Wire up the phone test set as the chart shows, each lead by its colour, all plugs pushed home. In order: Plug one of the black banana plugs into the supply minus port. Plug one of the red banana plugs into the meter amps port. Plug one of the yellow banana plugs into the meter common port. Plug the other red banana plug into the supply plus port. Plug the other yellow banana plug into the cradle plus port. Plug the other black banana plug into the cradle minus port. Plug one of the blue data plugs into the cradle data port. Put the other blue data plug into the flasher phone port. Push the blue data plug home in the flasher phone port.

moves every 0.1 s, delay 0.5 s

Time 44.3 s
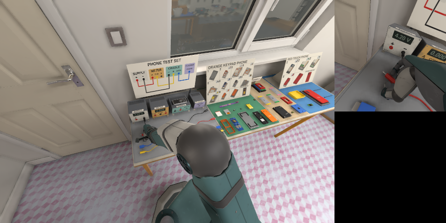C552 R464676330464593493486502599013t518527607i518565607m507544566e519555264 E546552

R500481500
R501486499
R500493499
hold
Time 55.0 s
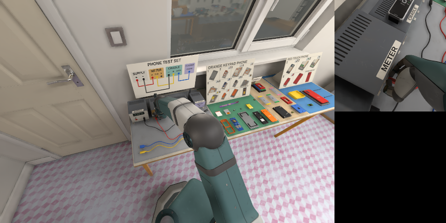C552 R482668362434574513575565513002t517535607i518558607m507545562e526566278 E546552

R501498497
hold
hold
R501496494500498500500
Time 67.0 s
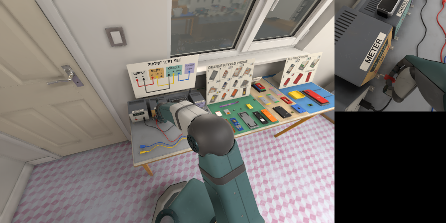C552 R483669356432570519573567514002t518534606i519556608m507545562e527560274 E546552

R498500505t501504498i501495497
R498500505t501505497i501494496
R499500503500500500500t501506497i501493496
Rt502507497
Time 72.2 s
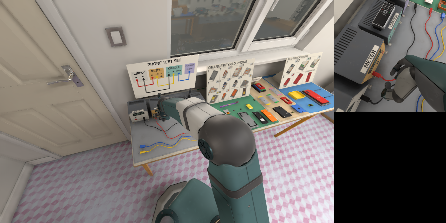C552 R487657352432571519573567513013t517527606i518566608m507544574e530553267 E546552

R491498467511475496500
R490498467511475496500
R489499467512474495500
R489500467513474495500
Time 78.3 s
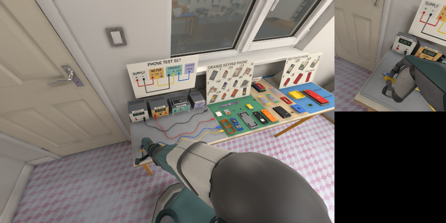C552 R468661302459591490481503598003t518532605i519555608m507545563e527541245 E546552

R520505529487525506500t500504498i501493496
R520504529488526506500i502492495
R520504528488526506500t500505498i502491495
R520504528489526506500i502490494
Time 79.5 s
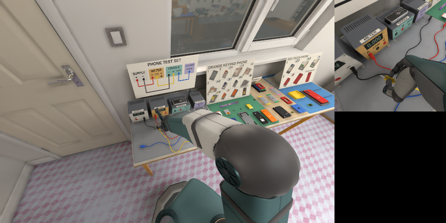C552 R489660337430571509565558548001t518534606i519556609m507545563e534545257 E546552

R498508515
R499504508t500502498i502492494
Rt500501499i502492495
R501500500t499498500i501495497m500500499
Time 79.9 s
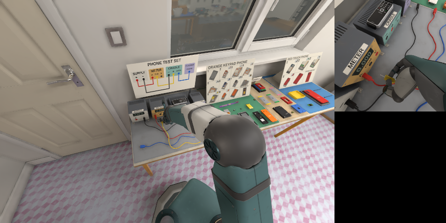C552 R493665351431569521572566521001t518534606i519556608m507545563e533551266 E546552

Ri501494496
hold
Rt500501499i500496497
hold
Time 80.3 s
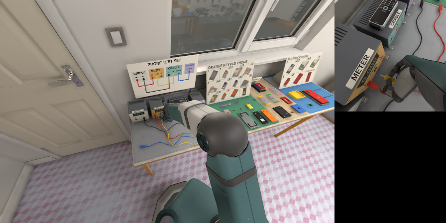C552 R493668357431569523573566519001t518534606i519556608m507545563e532557272 E546552

R500501500499500500500
R500502501498501499500
R501503504497502499500
R501504506496503499500
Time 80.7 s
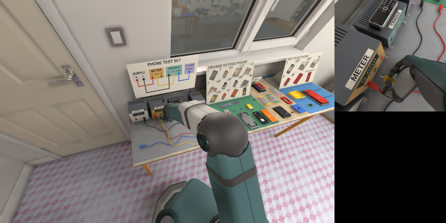C552 R493668357431569523573566519003t517531606i519554607m507545562e532557272 E546552

R500504507496503499500
R499502509497502499500
R499501509
R498501507
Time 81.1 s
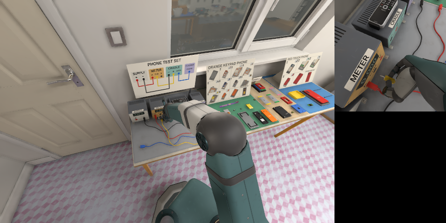C552 R493668357432570522573566517003t517532606i519555607m507545562e531557273 E546552

R498500506
R499500505
R499500504
R499499504
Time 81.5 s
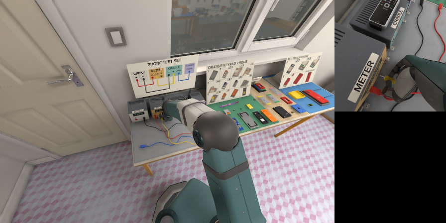C552 R493670360433572521574566511003t517532606i519555607m507545562e531561276 E546552

R499499503t501502499i501495497m500500501
Rt501503499i501494497
Rt501504498i501493496
hold
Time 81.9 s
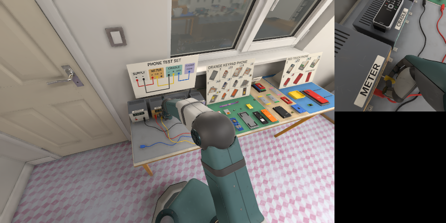C552 R492670363433572521574566511003t517532606i519555607m507545562e530563277 E546552

Rt502504498i502491495
Rt502509495i503487491
Rt502511494i503485490
R499500503t503513493i504482488
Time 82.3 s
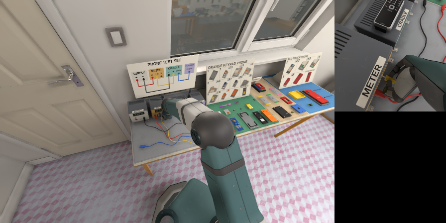C552 R492670363433572521574566511002t517533606i519555608m507545563e530563278 E546552

R497499505
R497499507t503513493
R497499507
R497499508
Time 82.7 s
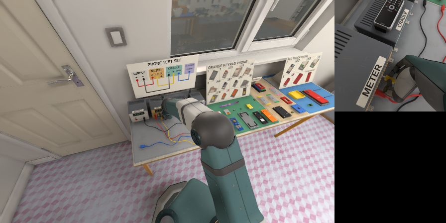C552 R492670363433572521574566511001t517534606i519556608m507545563e530563278 E546552

R497500508
R496499508
R495499509t504514492i504483489
R495499509
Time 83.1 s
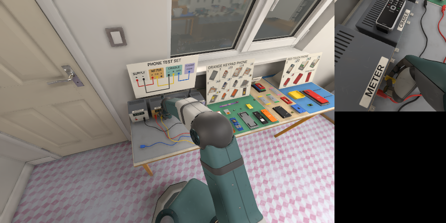C552 R492670365433572521574566511001t516534606i519555608m507545563e530564279 E546552

R497500507
R498500506
R499500504
R499500502
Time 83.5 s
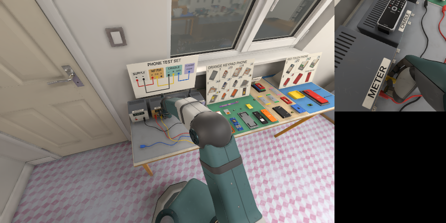C552 R491670366433572521574566510000t516535605i519555608m507545563e529565279 E546552

hold
hold
Rt503511495i503486492
Rt501504499i501495498
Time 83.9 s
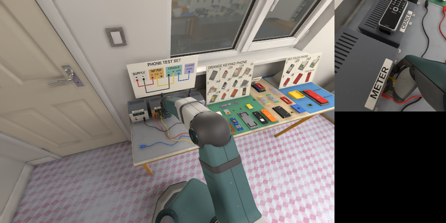C552 R491670367433572521574566510000t515535605i519555608m507545563e530565280 E546552

Rt500499500i500501500
Rt500496501i500503500
Rt500494500i499505499
Rt501491501i499511499m500499505
Rt501492501m500499506
Rt502499500i500505499m500500506
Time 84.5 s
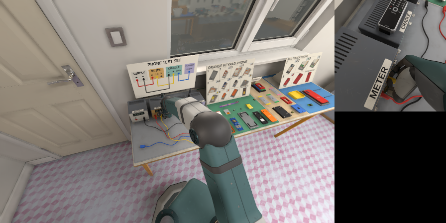C552 R491669366433572521574566511001t516535606i518556609m507545563e530565279 E546552

Rm499500506
R503496498i500499500m499499505
R506492495m500499504
R509487491500501500500
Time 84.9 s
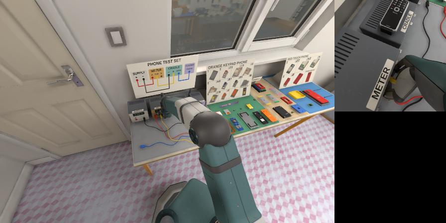C552 R491670367433572521574566511012t516527606i518564608m507544565e530565279 E546552

R511483488m500500501
R510481484
R509482481499501500500
R507486483
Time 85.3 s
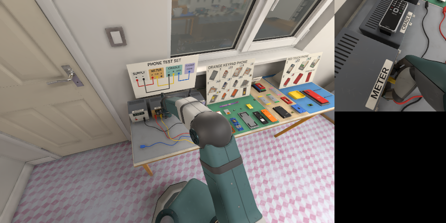C552 R492668366433572521574566511012t517527606i518566608m506543573e530564278 E546552

R504490487
R502495493500499500500
hold
R500500500
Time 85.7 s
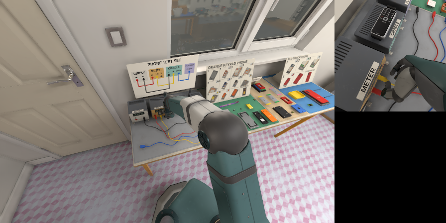C552 R496660359434572522574566509012t517528606i518566608m506543574e533555271 E546552

hold
R501500500500499500500
R508500500502495499500
R517499500504490498500
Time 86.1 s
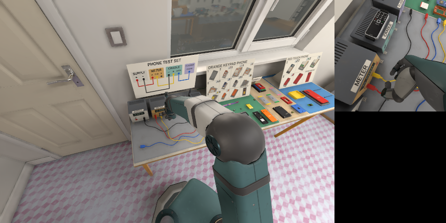C552 R498658355434572522575566510012t517528606i518566608m506543574e535552268 E546552

R525498500506485496500
R531498501507481494500
R538498501508478492500
R542498501510476490500
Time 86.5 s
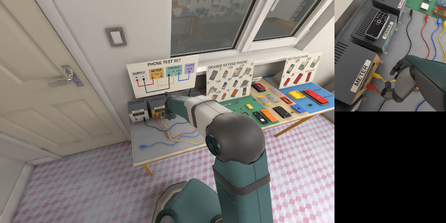C552 R498658355434572521575566511012t517528606i518566608m506543574e535552268 E546552

R543498500510474489500
R543497500510474487500
R542498500509475486500
R542498500509475485500
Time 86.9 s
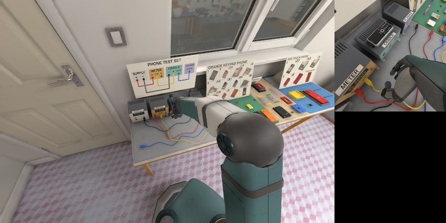C552 R510657355435575511573558535012t517528606i518566608m506543574e539550267 E546552

R541498500509476484500
R541498499508476483500
R540499499507476482500
R539501499507477481500
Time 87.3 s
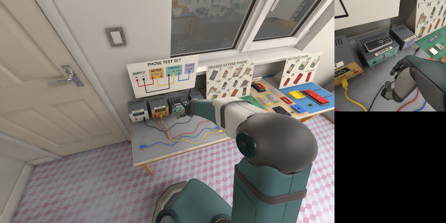C552 R528656354448585500562538569012t517528606i518566608m506543574e547547264 E546552

R539503499507478480500
R539505498506478480500
R538507499505479479500
R537509498504479478500
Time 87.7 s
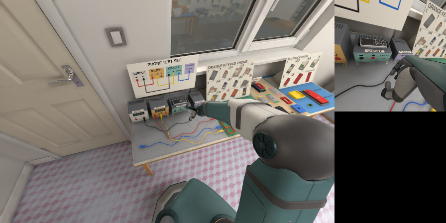C552 R546656354471596496539515591012t517528606i518566608m506543574e553545261 E546552

R537510498504480478500
R535510498503482479500
R530511498502485481500
R525510498502488484500
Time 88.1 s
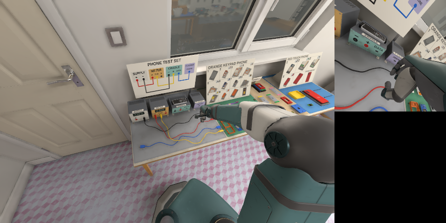C552 R564658353502600501508499600012t517528606i518566608m506543574e557544261 E546552

R519507498501491488500
R513505499501494492500
R508503499501497496500
R503501499500499498500
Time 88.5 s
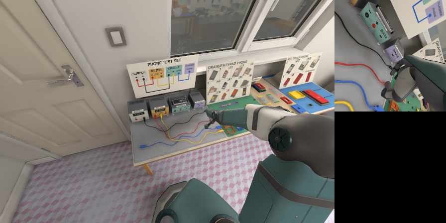C552 R580662353532594510479497598012t517528606i518566608m506543574e561546262 E546552

hold
hold
R502503506
R504507511500501501500
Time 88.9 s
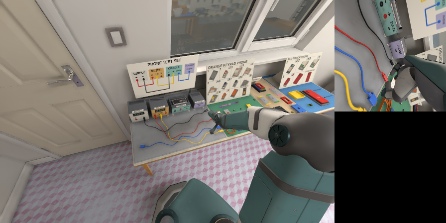C552 R587665352545588516467500594012t517528606i518566608m506543574e564548264 E546552

R505511516
R505513518500501501500
R504515514500501501500
R503516509500501501500
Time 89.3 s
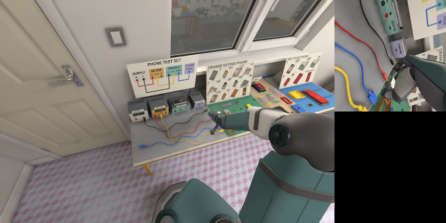C552 R588665353546588516466500594012t517528606i518566608m506543574e565548265 E546552

R501513505
R500510501
hold
hold
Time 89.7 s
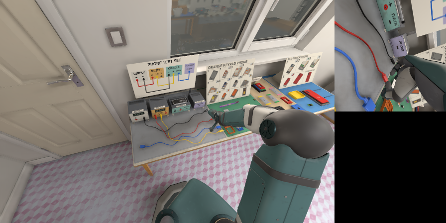C552 R590670359545588515468500595012t517528606i518566608m506543574e566553270 E546552

hold
Rt500505500i500495500
hold
hold
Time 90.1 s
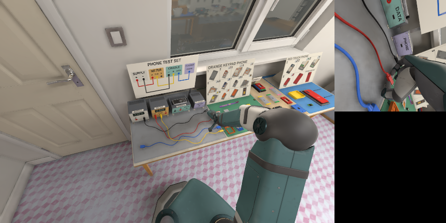C552 R590675361544588515468500595012t517528606i517566607m506543574e567557275 E546552

Ri500495500
hold
Rt500501500i500496500
Rt500502500i500496500
Rt500503500i500496500
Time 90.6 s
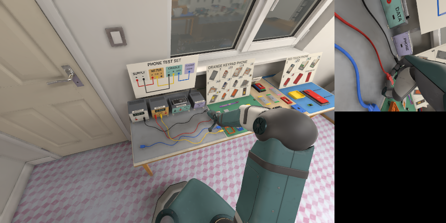C552 R590675361544588515469500595006t518532606i518563607m506543574e567557275 E546552

Rt500500501i500498500
Rt500501499i500498499
Rt501505497i501495497m500500497
Rt501508496i501492496
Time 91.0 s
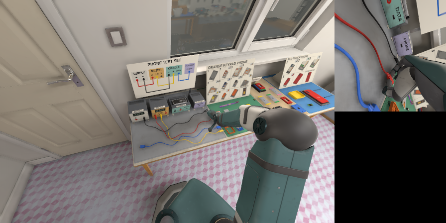C552 R590675361544588515468500595003t517533606i518559607m506543574e567557275 E546552

Rm500500497
R500495500t501508496i501492496m500500497
R499488500t501509496m500500497
R498478499t501508497i501493497m500500497
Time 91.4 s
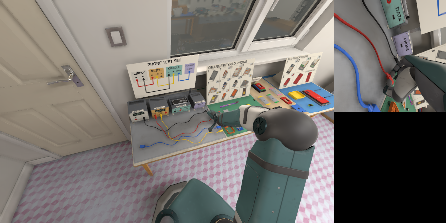C552 R590675361544588515468500595001t517534606i518558607m506543574e567557275 E546552

R496469499500499500500t501505498i501495498m500500497
R493459499500498500500t501503498i501496498m500500497
R488455497499497499500i501496498m500500497
R471466494497492498500t500504498m500500497
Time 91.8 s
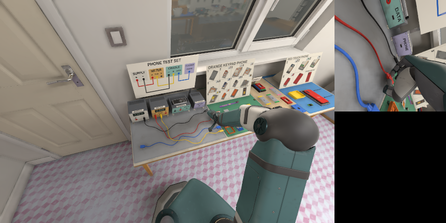C552 R590673361544589515468500595001t517535606i518558607m506543569e567556273 E546552

R453481491496486496500m500501498
R443494489495483495500t500505498i500495498
R439501487494482495500t501506497i501494497m500501499
R438504487495481495500t501507497i501493497m500501499
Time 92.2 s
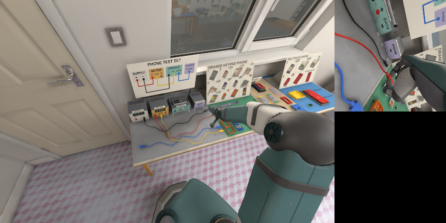C552 R588659361544588516466500594001t518535606i519558607m506543566e565550267 E546552

R437506486495480494500t501508496i502492496
R436505486495480494500t501509496
R436505487496480495500
R436505487496479494500t501510495i501491495
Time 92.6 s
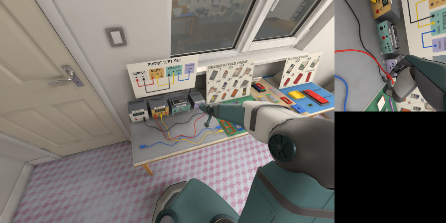C552 R564652356546586520445510583001t518534606i518557608m506544563e555543258 E546552

R436505486496479494500
R435505485497479495500
R435505486497480495500
R436506486497480494500
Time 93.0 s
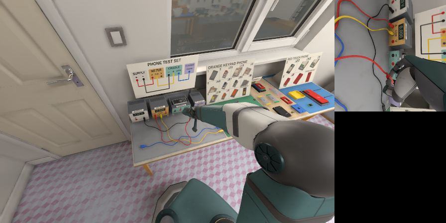C552 R542653352546584527426519565001t518535606i520557608m506545563e549542257 E546552

R436506485497479494500
R436505485498480494500
R436505485498480494500
R437505485498480494500
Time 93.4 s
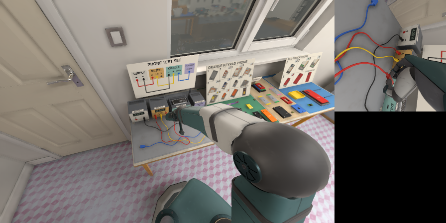C552 R515655347544582537412530538001t518535606i519557608m506545563e540543257 E546552

R438505485499481495500
R441506488499483495500
R446508493499485495500
R459512505499491497500
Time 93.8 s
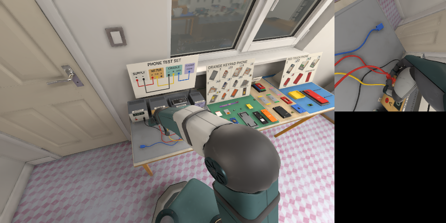C552 R489657343539580547408539509001t518535606i519557608m506545563e530547258 E546552

R473515514500496499500
R485514516
R493510513
R498504507
